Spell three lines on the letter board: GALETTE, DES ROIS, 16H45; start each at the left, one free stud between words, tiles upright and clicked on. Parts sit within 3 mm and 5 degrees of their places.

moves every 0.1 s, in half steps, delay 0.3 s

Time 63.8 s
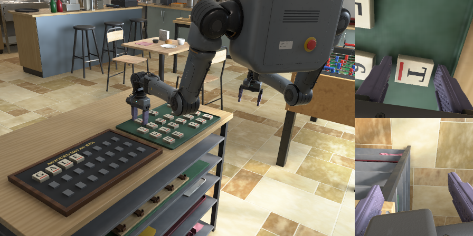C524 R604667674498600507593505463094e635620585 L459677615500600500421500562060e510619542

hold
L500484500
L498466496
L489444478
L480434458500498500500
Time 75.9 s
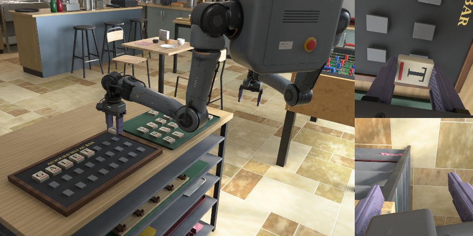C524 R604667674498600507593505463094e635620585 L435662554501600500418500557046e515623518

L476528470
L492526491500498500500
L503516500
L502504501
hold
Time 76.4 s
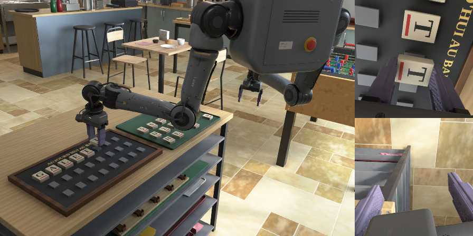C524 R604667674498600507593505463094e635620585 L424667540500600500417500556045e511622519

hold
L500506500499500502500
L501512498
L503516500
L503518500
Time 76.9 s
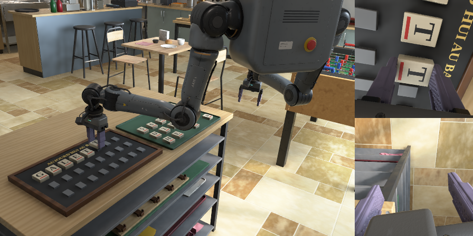C524 R604667674498600507593505463094e635620585 L424669540500600500417500556045e511622520

L503522500
L508526499
L513530500
L517536498500498500500
L518536500
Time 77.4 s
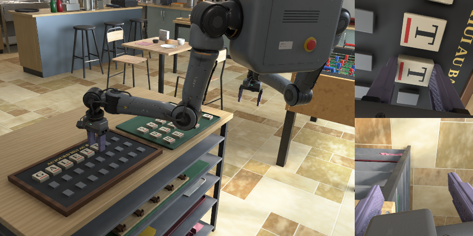C524 R604667674498600507593505463094e635620585 L424673539499600500417500556045e513622520

hold
hold
L508518499
L503504500501500498515
L500500500
hold
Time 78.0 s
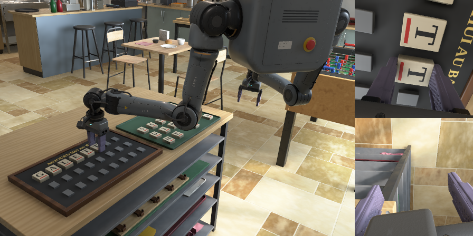C524 R603667674497600507593505463094e635620585 L424673539499600500417499556045e513622520

hold
hold
hold
L500496500
L500484500
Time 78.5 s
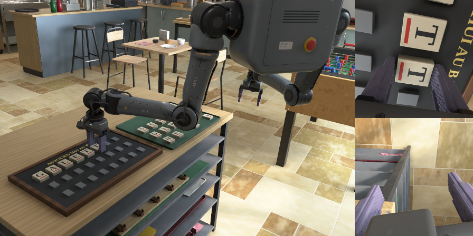C524 R604667674498600507593505463094e635620585 L424673539499600500417499556059e512623520

L506468502
L534460518
L565462535
L587478546e551504467
L593492551e555502462
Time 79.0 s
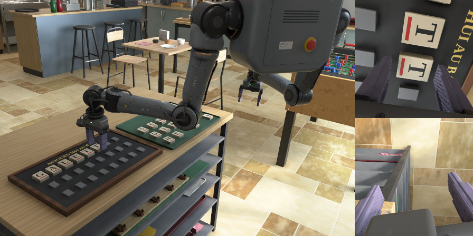C524 R604667674498600507593505463094e635620585 L424669540499600501417499556060e513622520

L594498549e554498466
L596500550e551496467
L595502552e542494465
L595502552e530494463
L593500551e522492464
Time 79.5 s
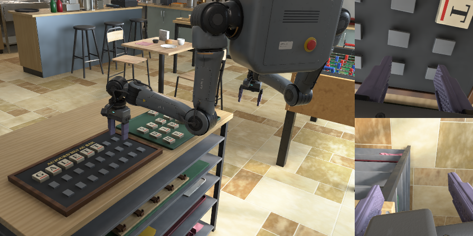C524 R604667674498600507593505463094e635620585 L447664552499600500417499556060e526623511

L593500551
L593500551
L595500552
L595502552
L591504549500502497500
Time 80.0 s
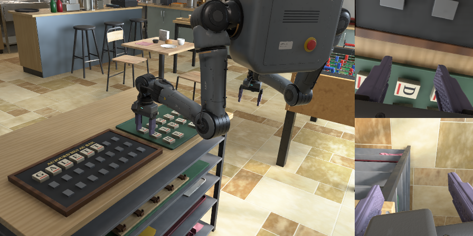C524 R604667674498600507593505463094e635620585 L473664566499600500417499555060e534621500

L584510546
L569514542
L545516527
L524516515
L509510505
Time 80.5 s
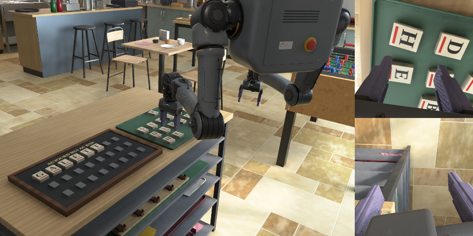C524 R604667674498600507593505463094e635620585 L499665579500600500417500556060e528620495

hold
hold
L499500502
L499504502
L500516500
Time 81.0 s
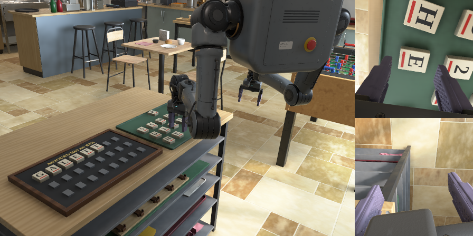C524 R604667674498600507593505463094e635620585 L506668583500600500417500556060e527620496

L501528498
L500536500
L500536500500500500482
L500524500
L500510500
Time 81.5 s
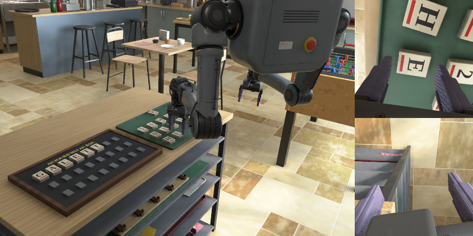C524 R604667674498600507593505463094e635620585 L506672583501600500417500556060e528620496

hold
hold
hold
hold
hold
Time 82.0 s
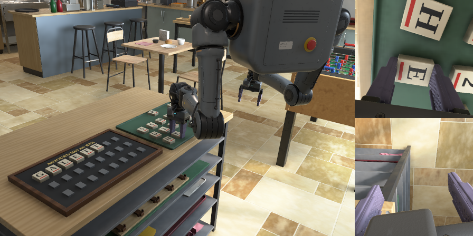C524 R604667674498600507593505463094e635620585 L506677583500600500417500556046e530620496

L500486500
L496466499
L477446499
L454434499e481504513
L428446493
L409470482
L403488470
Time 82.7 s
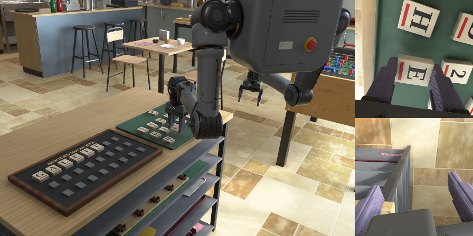C524 R605667674498600507593505463094e635620585 L503668583501600500417500556046e528620496

L403498464
L402500461
L403500457
L406502454
L407502452
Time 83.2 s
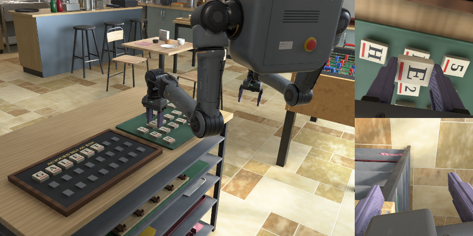C524 R604667674498600507593505463094e635620585 L477661576501600500417501556046e529622503

L407500449
L407500447
L408504448
L413510449500500503490
L423518455
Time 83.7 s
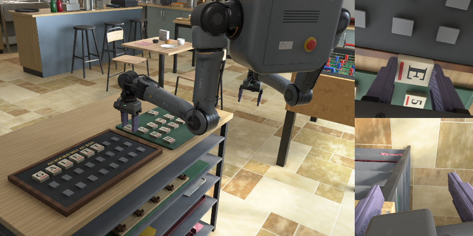C524 R604667674498600507593505463094e635620585 L452662563501600500417501556046e526623513

L440526463
L465528479
L491526492
L500516500
hold
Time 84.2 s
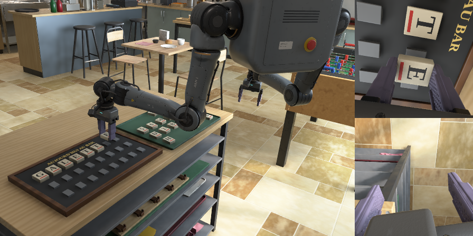C524 R604667674498600507593505463094e635620585 L431666551501600501417500556046e516623520

hold
L500500500
hold
hold
hold
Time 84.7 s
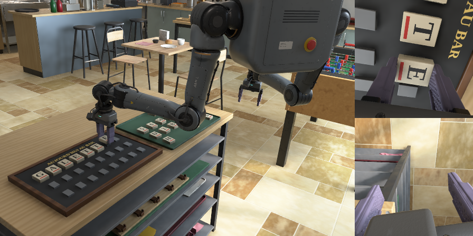C524 R604667674498600507593505463094e635620585 L431669551500600500417500556045e516623520

L501504498498498499500
L503512500
L501516498500498500500
L503518500
L504522501
L508526499
L514528499
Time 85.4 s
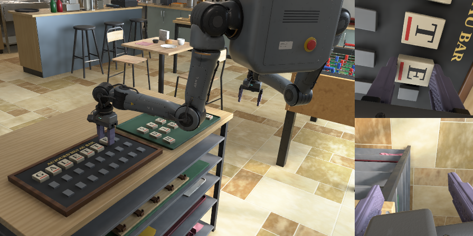C524 R604667674498600507593505463094e635620585 L431671550500600500417500555045e516623520

L517534498
L518536497
hold
hold
L510518498
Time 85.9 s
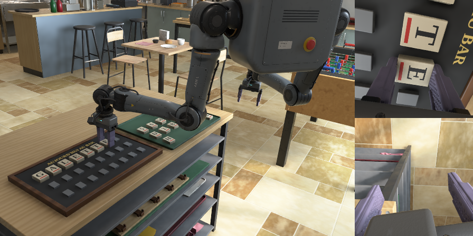C524 R603667674497600507593505463094e635620585 L431673550500600500416500555045e517623520

L503504500498500499515
L503500500
hold
hold
hold
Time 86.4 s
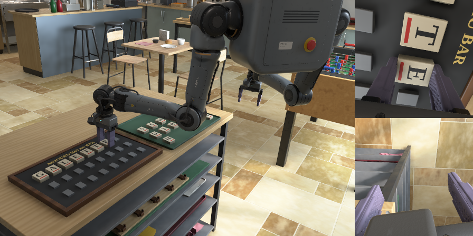C524 R604667674498600507593505463094e635620585 L431673550500600500416500555045e517623520

L498498499
L497496500
L499484502
L506468505
L533460519e511500480
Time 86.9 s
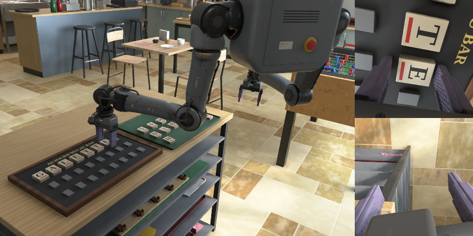C524 R604667674498600507593505463094e635620585 L431673550500600500416500555060e516623520

L563462536500502500500e526502472
L584478549
L592492555501504498500
L591498557501506498500
L591500557
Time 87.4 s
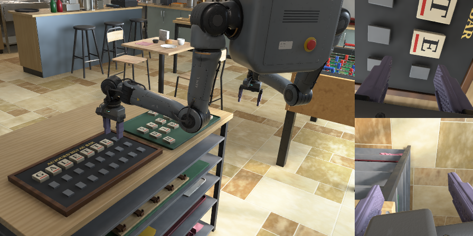C524 R604667674498600507593505463094e635620585 L443664558500600500417500556060e521623515

L592502555500504500500
L590504554500506500500
L583508550
L570512544501504498500
L547516528501504498500
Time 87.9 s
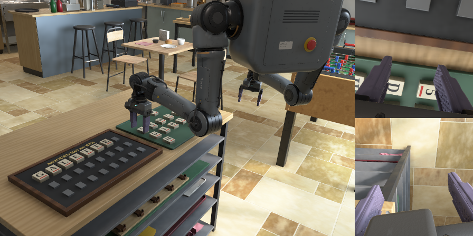C524 R604667674498600507593505463094e635620585 L467664572500600500419500559060e528623508

L524516515
L508512506
L503504503
hold
hold
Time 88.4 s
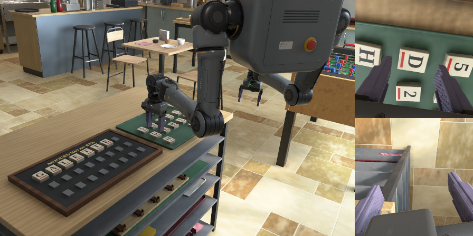C524 R604667674498600507593505463094e635620585 L480668580500600500421500561060e529622505

L498516499
L498530499
L500538500
L500536500500502500482
L500524500
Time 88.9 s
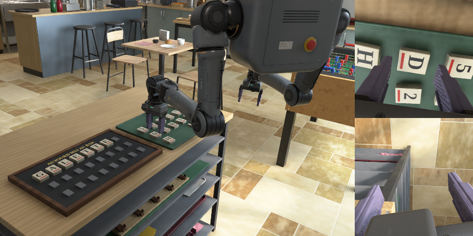C524 R604667674498600507593505463094e635620585 L480670580500600500421500561060e530622505

L500510500
hold
hold
hold
hold
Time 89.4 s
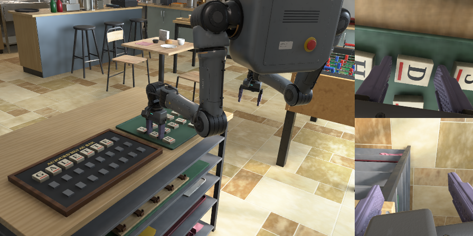C524 R604667674498600507593505463094e635620585 L481677580500600500422500562048e532622506

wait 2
L500484500
L497466497
L480446486e482500493
L462434471500498500500
L444446451
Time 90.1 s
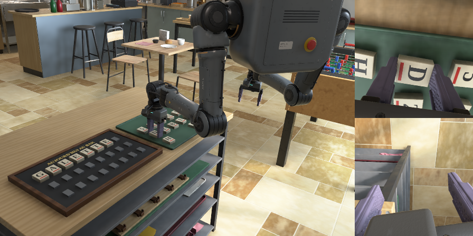C524 R604667674498600507593505463094e635620585 L480673580500600500422500562046e531622505

L433470437
L430488427500498500500
L430498422
L431502417
L434502417497498500500
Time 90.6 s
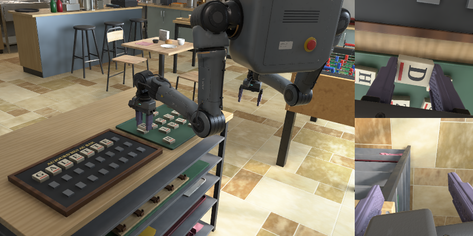C524 R604667674498600507593505463094e635620585 L465661566501600501421500561046e531622507

L434500417
L435500415499498502500
L438500415
L439500414e465500505
L437500412499498502500
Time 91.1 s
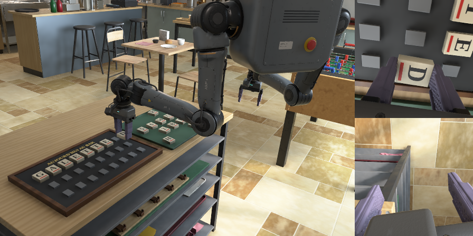C524 R604667674498600507593505463094e635620585 L447661543501600501420500560046e529623512

L437500412
L440500412
L443500412499498502500
L443500412
L443500412
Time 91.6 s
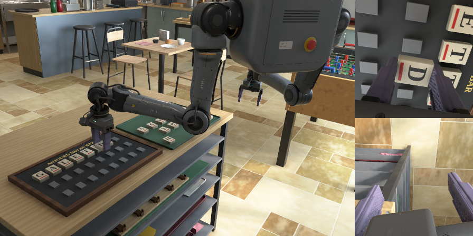C524 R604667674498600507593505463094e635620585 L431662521500600501419500559046e521623514

L443498412500498500500
L443500412
L443504409499498502500
L446508411497498500490
L454518423
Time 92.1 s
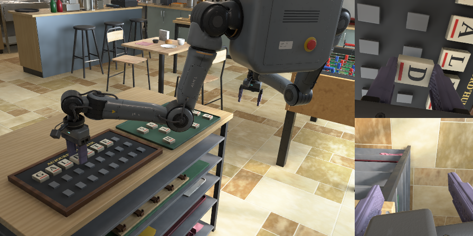C524 R604667674498600507593505463094e635620585 L416662496501600501418500557046e505620513

L464526440499498502500
L481530466
L493526489
L500516500
hold
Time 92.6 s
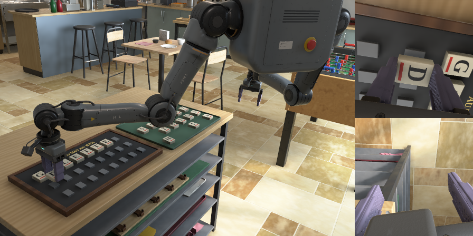C524 R604667674498600507593505463094e635620585 L403667475500600501417500556045e488613506

hold
hold
L503506500500498500500
L503512500500496500500
L500516500
L500518500
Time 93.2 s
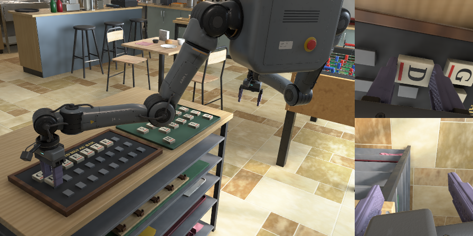C524 R604667674498600507593505463094e635620585 L403669475500600500417500556045e488613506

L504522501
L512528505
L516532506
L522540508
L523542506
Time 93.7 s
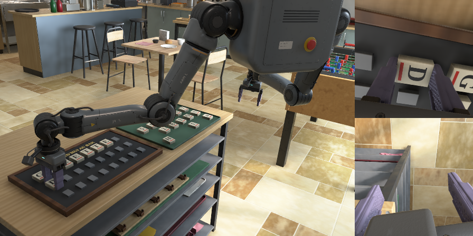C524 R604667674498600507593505463094e635620585 L403673475499600500416499555045e489614507

hold
hold
L513520503
L504504501500500497514
L502500501
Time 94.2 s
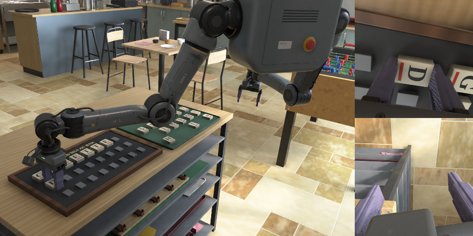C524 R603667674497600507593505463094e635620585 L403673475499600500416499555045e489614507

L502500501501500498500
hold
hold
hold
L500498500
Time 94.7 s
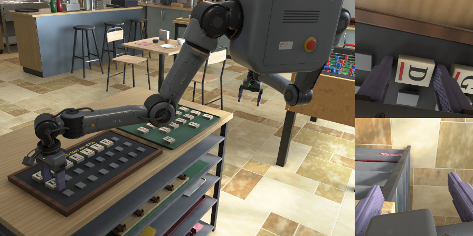C524 R604667674498600507593505463094e635620585 L403673476500600500416500555059e488614506

L500484500
L503468505
L518460535500496500500
L535462568501490498491
L546478589501484498500
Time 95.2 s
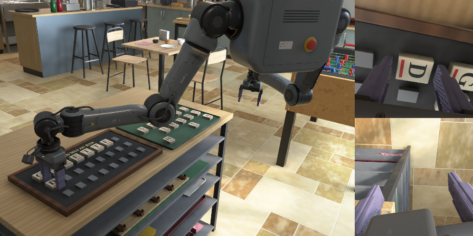C524 R604667674498600507593505463094e635620585 L403671476500600500416500555059e488613506

L546492598501480498500e553522520
L550498600503480497500
L550500600504478498500
L550502600503478500500
L550502600503478497500
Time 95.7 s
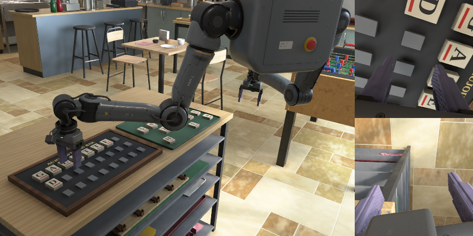C524 R604667674498600507593505463094e635620585 L415664499501600501409500542050e503620512

L548500599503478497500
L546500598503478500500
L548500599503478500500
L549502597503478500500e522502495
L546500598503478500500
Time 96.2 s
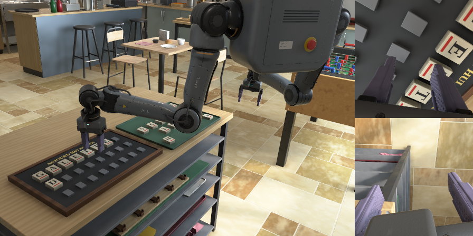C524 R604667674498600507593505463094e635620585 L427664524501600503403500523050e513622514

L546500598503480500500
L548500599504480498500
L548500599504478498500
L548500599503478500500
L548500599503478500500
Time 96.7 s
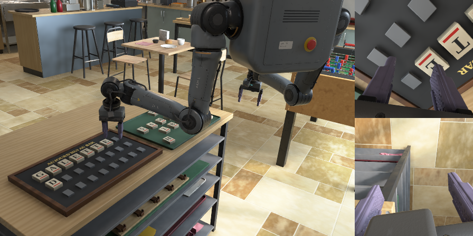C524 R604667674498600507593505463094e635620585 L440664552500600505400500503050e519623513

L546500598505478504500
L545500599505478507500
L545498599506478505500
L545498599506478505500
L548500599504478501500
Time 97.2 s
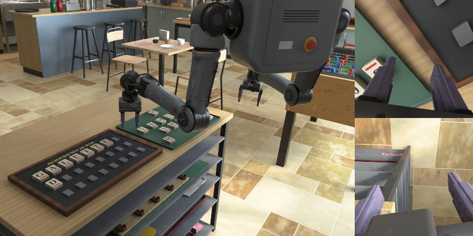C524 R604667674498600507593505463094e635620585 L454664579496600507402498481050e518623515

L548500596503478497500
L548498599502478494500
L550498600502478494500
L551500599501478496500
L549500597501480498500
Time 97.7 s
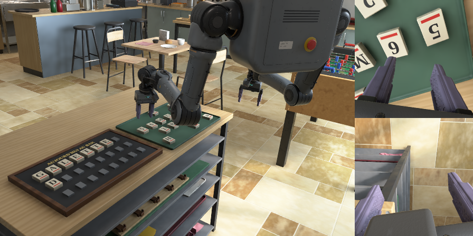C524 R604667674498600507593505463094e635620585 L467664606493599509408497461050e512622525

L546500598503480500500
L546498598502478501500
L549498597502478501500
L546500598502478501500e536458597
L546502598502478501500e545448599
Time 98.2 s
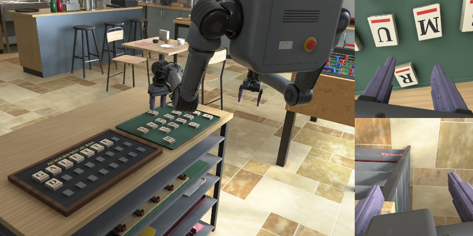C524 R604667674498600507593505463094e635620585 L480664634493599509418500442050e511617546

L546502598503480503500e547438593
L543506587503480503500
L537510575502480501500
L525514549502484501500
L512514526503488500500
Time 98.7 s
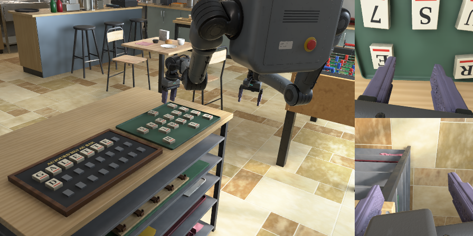C524 R604667674498600507593505463094e635620585 L493664661490599509432499427050e521604573

L504514508
hold
L500500500500500500500
hold
L498504499
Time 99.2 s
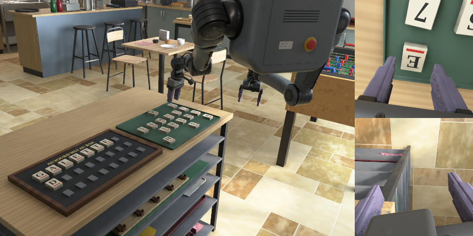C524 R604667674498600507593505463094e635620585 L498667671489599508441500419050e525592585

L500516500
L499530502
L497536503
L495534503500500500482
L496522502
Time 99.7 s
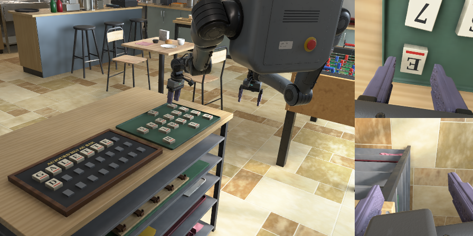C524 R604667674498600507593505463094e635620585 L498670671489599508441500419050e525591586

L499508502
hold
hold
L500502500
hold
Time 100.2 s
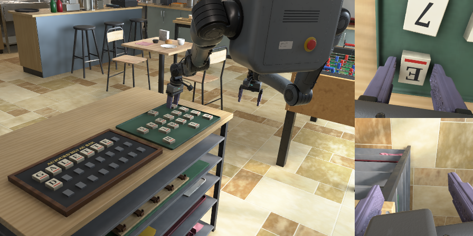C524 R604667674498600507593505463094e635620585 L498676671489599508441500419042e523588588

hold
hold
L501486498
L497466497
L481446485
L460436467
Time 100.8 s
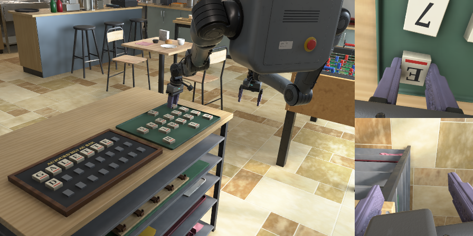C524 R604667674498600507593505463094e635620585 L498676671489599508441500419036e523588588

L442450447
L428472436
L423490429
L420498427
L422500425
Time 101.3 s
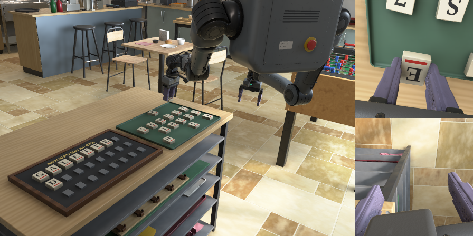C524 R604667674498600507593505463094e634620585 L488662663489599509441500419036e519600577

L424500425500498500500
L426502423
L427502422
L427500422
L430500422
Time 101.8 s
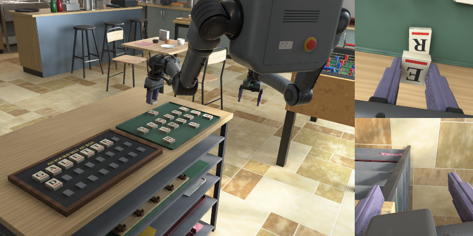C524 R604667674498600507593505463094e634620585 L467661642489599509441500419036e508610561

L432500419
L435502415
L438502415
L438500415
L441500415500498500500
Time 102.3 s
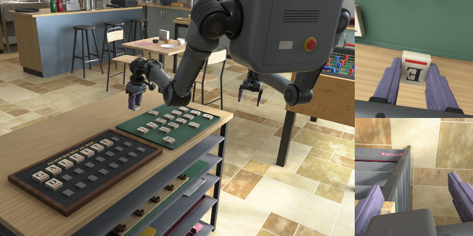C524 R604667674498600507593505463094e635620585 L447661620489599509441500419036e502615546

L443500412
L446500409
L447500407
L450500407
L455502406
